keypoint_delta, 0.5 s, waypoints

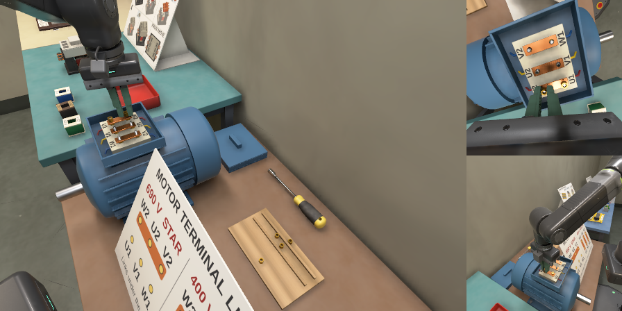R -244 370 524, 0 100 0, -95 0 -30, 9. Base. Camera 629, 1 70 71, 100 -1 0

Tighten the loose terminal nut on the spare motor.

R500500500485500476515500524 B500500500
